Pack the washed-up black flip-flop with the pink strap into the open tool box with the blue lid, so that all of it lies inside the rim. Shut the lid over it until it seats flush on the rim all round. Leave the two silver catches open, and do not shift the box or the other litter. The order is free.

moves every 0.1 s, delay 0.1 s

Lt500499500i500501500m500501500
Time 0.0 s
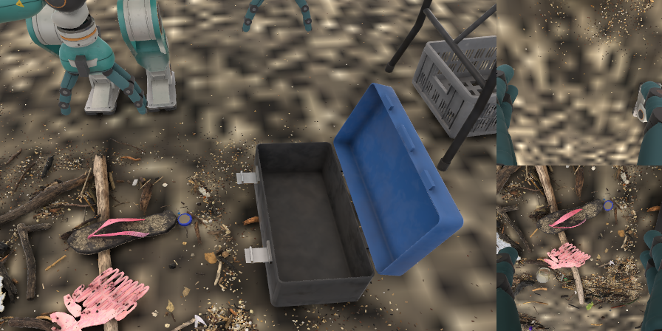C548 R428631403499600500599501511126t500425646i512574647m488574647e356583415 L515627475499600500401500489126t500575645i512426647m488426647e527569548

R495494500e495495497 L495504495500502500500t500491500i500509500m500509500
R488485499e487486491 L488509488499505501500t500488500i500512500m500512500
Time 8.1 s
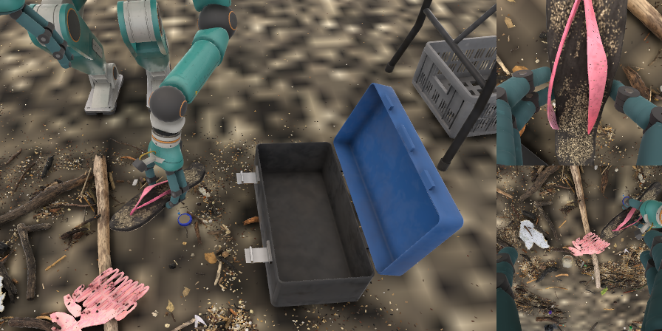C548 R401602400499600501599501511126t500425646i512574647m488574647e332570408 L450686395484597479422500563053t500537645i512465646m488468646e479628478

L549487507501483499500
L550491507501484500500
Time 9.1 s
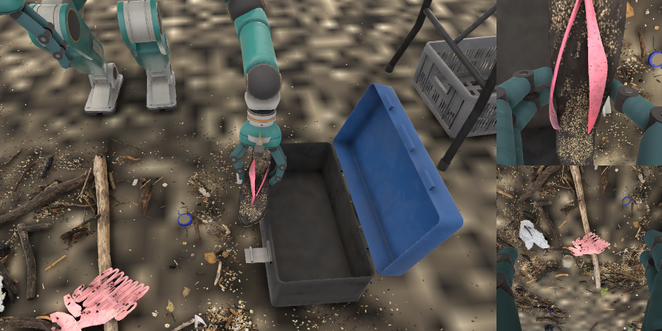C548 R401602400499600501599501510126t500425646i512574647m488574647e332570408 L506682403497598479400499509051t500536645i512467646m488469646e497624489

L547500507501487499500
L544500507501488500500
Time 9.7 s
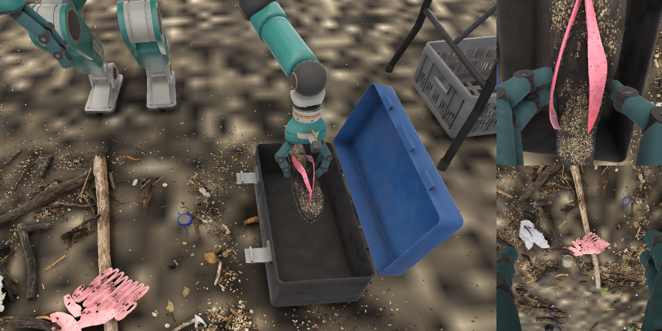C548 R401602400499600501599501511126t500425646i512574647m488574647e332570408 L530682407503598480401500485050t500536645i512467646m488470646e503620488

L500500500
hold
L499502500
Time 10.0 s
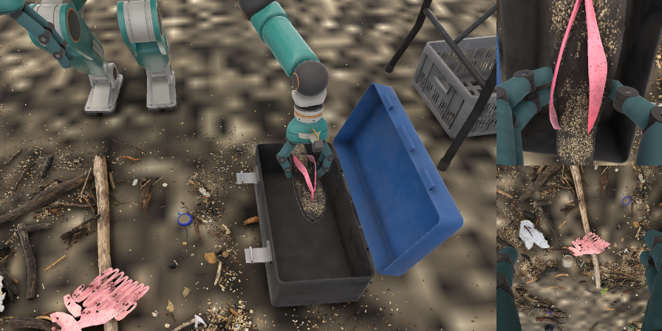C548 R401602400499600501599501511126t500425646i512574647m488574647e332570408 L531682407503598480401500485050t500536645i512467646m488470646e504620488

L498511497
L498523495500500499500
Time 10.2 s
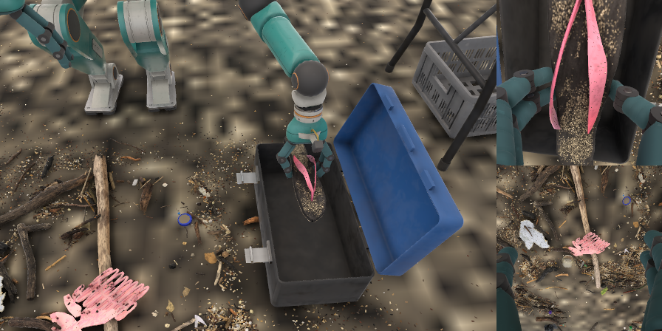C548 R401602400499600501599501511126t500425646i512574647m488574647e332570408 L530682407503598480401500485050t500536645i512467646m488470646e504620488

L497537496
L496546497
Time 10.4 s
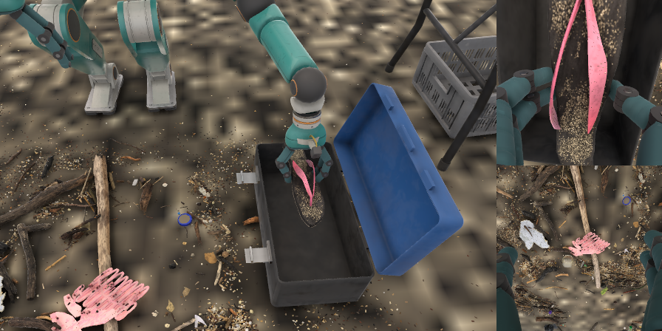C548 R401602400499600501599501511126t500425646i512574647m488574647e332570408 L530687405504598481401501485050t500536645i512467646m488470646e502621486

L497549499
L497547500
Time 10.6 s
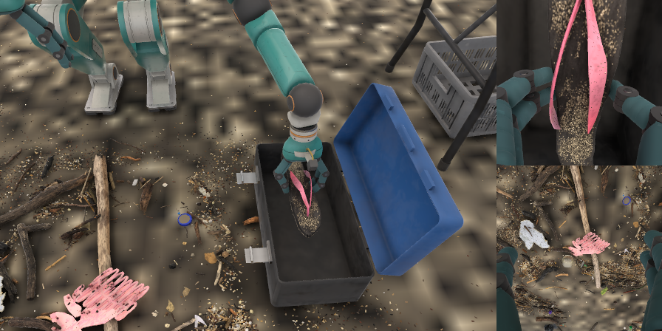C548 R401602400499600501599501511126t500425646i512574647m488574647e332570408 L529697405504598481401501485050t500535645i512467646m488470646e500621483

L497538500
L498530500t500492499i500506500m500507499
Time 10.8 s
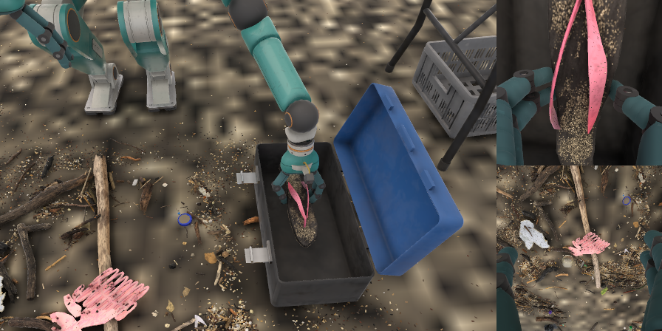C548 R401602400499600501599501511126t500425646i512574647m488574647e332570408 L529708405503598481401501485050t500535645i512467646m488470646e497621478

L498522500t500497500i500502500m500502500
L498517500t500501500i500499500m500499500
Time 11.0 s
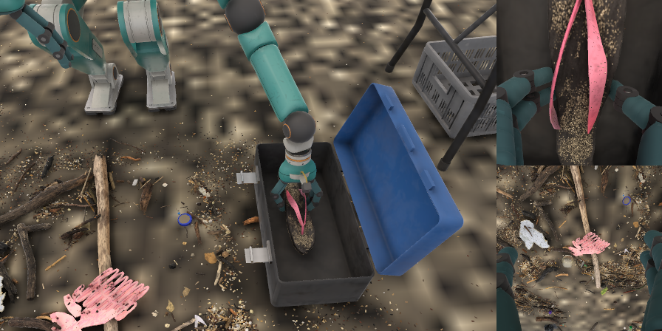C548 R401602400499600501599501511126t500425646i512574647m488574647e332570408 L528715405504598480401501485050t500536645i512467646m488470646e496620473

L499510500t500502500i500498500m500498500
Lt500503500i500497500m500497500
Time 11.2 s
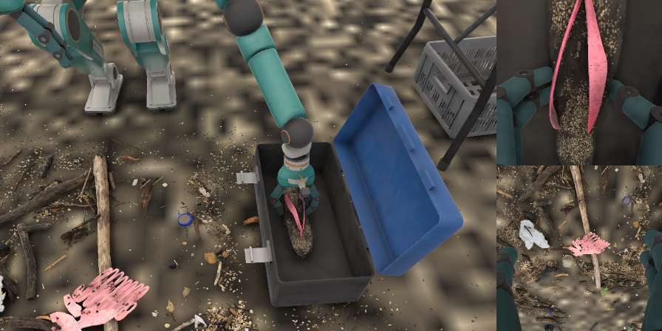C548 R401602400499600501599501511126t500425646i512574647m488574647e332570408 L528719404504598480401501485052t500537646i512466646m488469647e495619469

Lt500504500i500496500m500496500
Lt500512500i500488500m500486500
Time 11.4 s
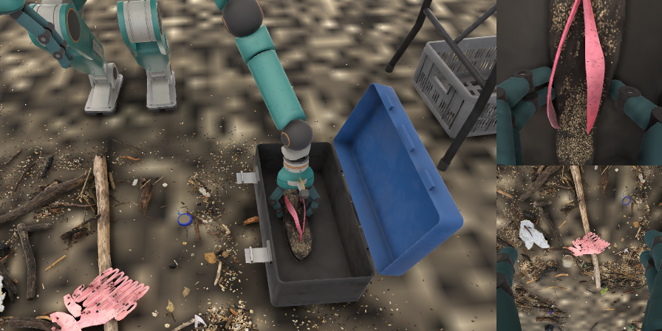C548 R401602400499600501599501511126t500425646i512574647m488574647e332570408 L528720404504598480401501485055t500538646i512465646m488467647e495618468

Lt500512500i500488500m500485500
Lt500508500i500490500
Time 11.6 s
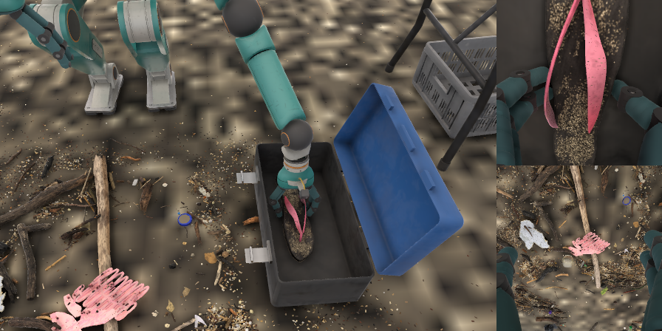C548 R401602400499600501599501510126t500425646i512574647m488574647e332570408 L528719404504598480401501485063t500542646i512461646m488463647e495618468

L500497500
L501491500
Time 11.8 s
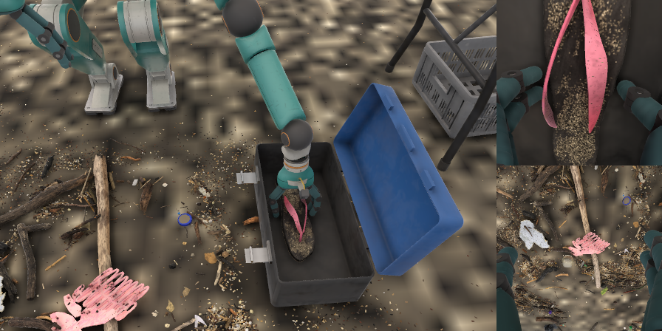C548 R401602400499600501599501510126t500425646i512574647m488574647e332570408 L528719405504598480401501485079t500550646i512453646m488453647e495618468

L501483500
L502474500
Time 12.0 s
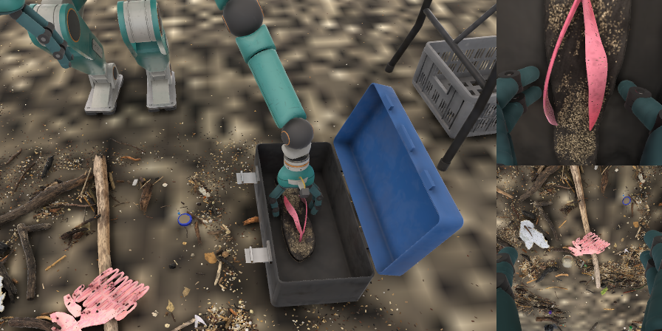C548 R401602400499600501599501511126t500425646i512574647m488574647e332570408 L528718405504598480401501485081t500550646i512452646m488452647e495619471

L502465500
L503458500
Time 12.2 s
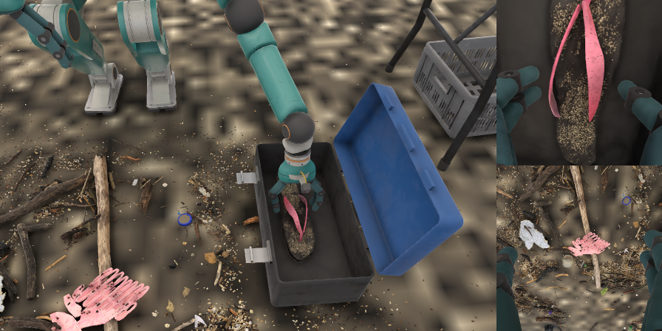C548 R401602400499600501599501511126t500425646i512574647m488574647e332570408 L528712405504598480401501485082t500550646i512451646m488452647e496621476

L504454500
L505450500
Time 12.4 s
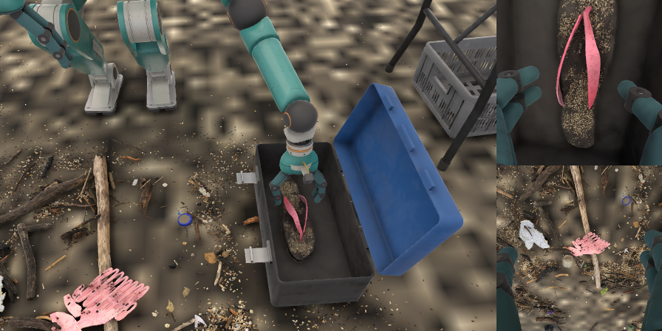C548 R401602400499600501599501511126t500425646i512574647m488574647e332570408 L529703405504598480401501485082t500550646i512451646m488452647e498622481

L506448499t500494500i500505500m500505500
L509448499501500499500e518490505
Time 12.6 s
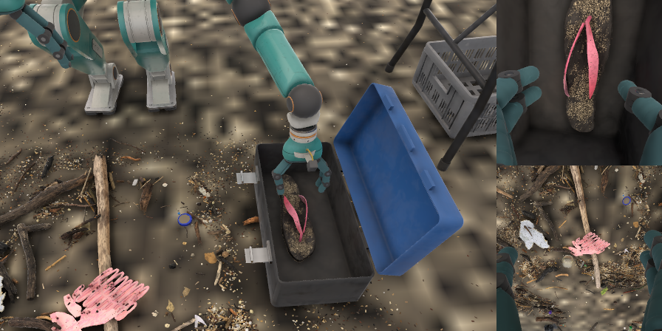C548 R401602400499600501599501511126t500425646i512574647m488574647e332570408 L530692405504598480401501485082t500550646i512451646m488452647e500621485

L515450499503500498500i500505500
L521451499505500497500i500505500m500504500
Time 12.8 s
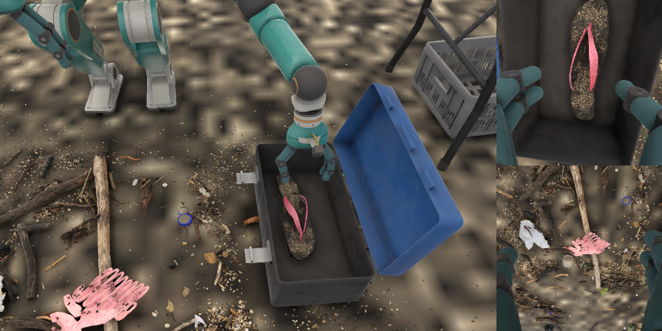C548 R401602400499600501599501511126t500425646i512574647m488574647e332570408 L532681405505598481401502485075t500546646i512454646m488455647e504619487

L526454498506501496500
L530457498507501495500t500499500m500503500
